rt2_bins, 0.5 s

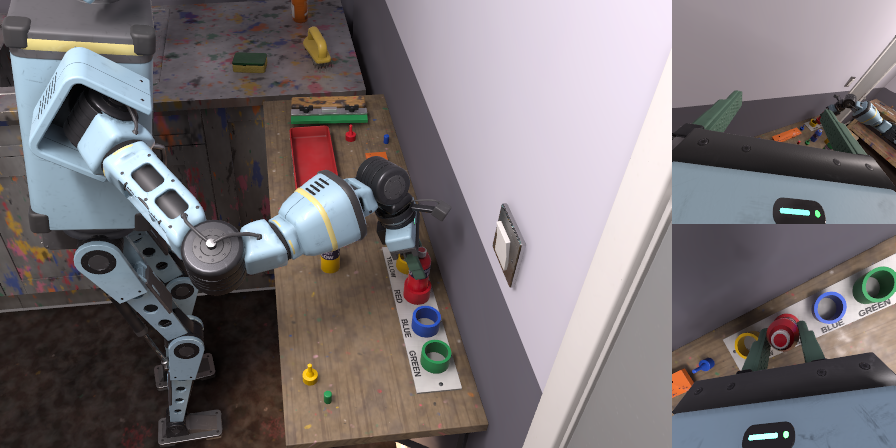R 540 -482 996, 35 -13 -93, -35 -94 0, 38. L 472 211 1313, 68 -73 -11, -72 -68 13, 110. Base. Camera 178 -1293 1898, 18 72 -68, 97 -24 0

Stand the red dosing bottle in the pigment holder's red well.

0 128 128 108 128 128 128 173 128 128 128 128 128 128 0 128 128 128
